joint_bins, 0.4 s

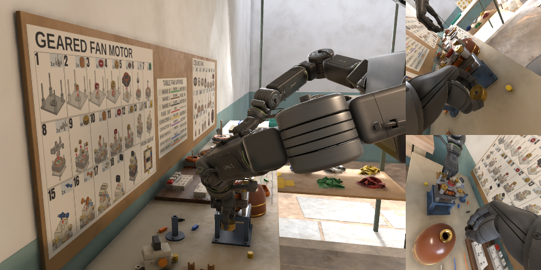R joints 129 66 -146 122 -94 25 -172, 463 -222 202, 4 4 -100, 71 70 6, 8, tips 13 30 104, 20 51 105, 5 50 105, -9 36 47, -18 35 43. L joints 80 40 -105 94 110 -41 -51, 481 78 90, 1 0 -100, 0 100 0, 27, tips 13 -18 104, 21 -59 106, 4 -57 105, -8 -33 50, -18 -33 45. Torso joints 766. Camera 385 840 453, 20 -96 -18, -98 -20 0

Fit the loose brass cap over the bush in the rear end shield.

128 128 128 128 129 128 128 0 128 128 128 128 128 128 128 128 128 128 128 128 128 128 128 160 109 134 139 130 116 169 38 128 128 128 128 128 128 128 128 128 128 128 127 128 128 127 127
